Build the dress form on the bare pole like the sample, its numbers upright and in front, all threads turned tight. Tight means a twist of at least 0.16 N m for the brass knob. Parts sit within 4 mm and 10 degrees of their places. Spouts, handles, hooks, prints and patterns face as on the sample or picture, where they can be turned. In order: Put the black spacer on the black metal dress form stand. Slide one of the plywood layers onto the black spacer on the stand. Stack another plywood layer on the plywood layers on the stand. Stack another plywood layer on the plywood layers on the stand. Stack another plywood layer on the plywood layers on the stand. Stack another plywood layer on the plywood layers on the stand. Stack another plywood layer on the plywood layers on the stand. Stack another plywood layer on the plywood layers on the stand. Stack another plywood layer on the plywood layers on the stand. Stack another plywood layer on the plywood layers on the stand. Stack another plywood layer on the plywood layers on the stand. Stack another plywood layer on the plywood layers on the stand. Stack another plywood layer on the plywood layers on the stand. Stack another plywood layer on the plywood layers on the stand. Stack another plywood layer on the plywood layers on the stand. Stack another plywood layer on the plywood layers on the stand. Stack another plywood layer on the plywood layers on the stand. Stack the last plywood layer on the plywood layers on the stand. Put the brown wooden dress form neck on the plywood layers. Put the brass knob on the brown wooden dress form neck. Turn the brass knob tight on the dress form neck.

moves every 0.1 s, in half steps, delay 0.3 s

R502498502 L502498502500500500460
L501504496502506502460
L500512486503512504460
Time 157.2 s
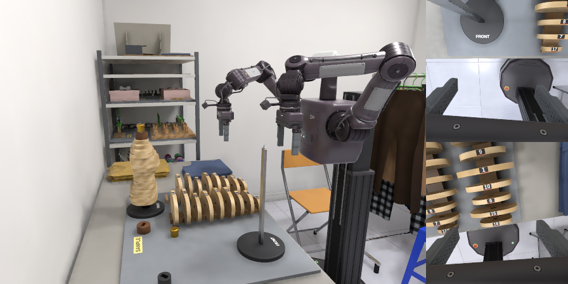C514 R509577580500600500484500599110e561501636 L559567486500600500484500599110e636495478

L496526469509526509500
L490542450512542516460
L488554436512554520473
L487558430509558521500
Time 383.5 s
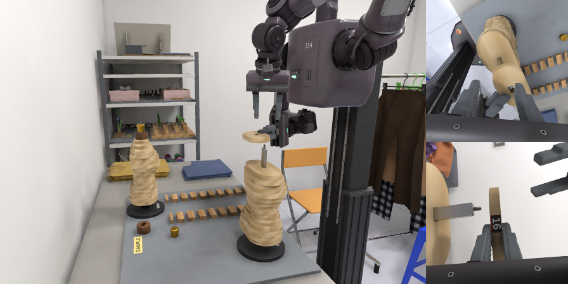C514 R536552472428503430495400501015e579556595 L536535455507597524404500527049e595437405

hold
hold
hold
hold
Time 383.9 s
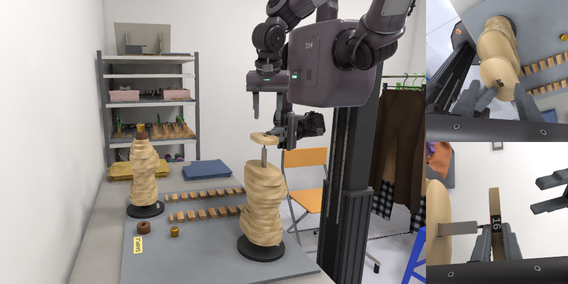C514 R540552469428501431500400500015e582557590 L536535455507597524404500527049e595437405

R501500504
R501500506
hold
hold
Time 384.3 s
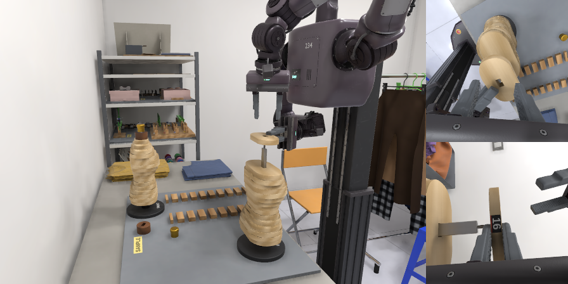C514 R540552468428501431500400500015e582558590 L536535455506597524404500527049e595437405

hold
R502502502
R502508502
R502514502
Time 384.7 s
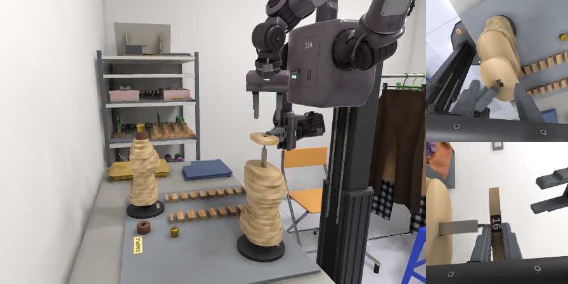C514 R540552469428501431499400500015e582557591 L536535455507597524404500527049e595437405

R502520502e492502497
R502524502
R502526502
R502534502
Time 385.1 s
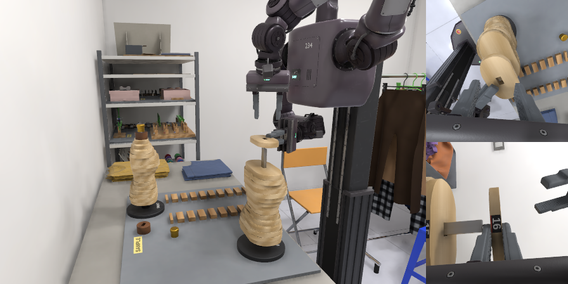C514 R540555469428501431499400500015e582557591 L536535455507597524404500527049e595437405

R502542502
R502538502
R501528504500500500510
R501514504
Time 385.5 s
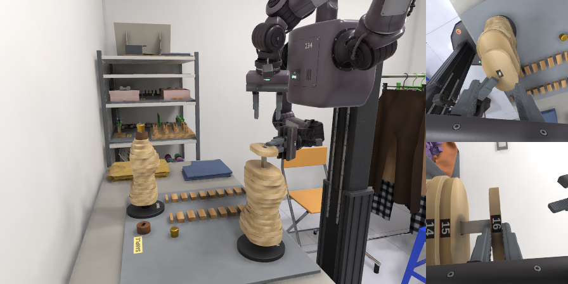C514 R540562469428500431500400500015e581558591 L536535455507597524404500527049e595437405

hold
R502500502
hold
hold
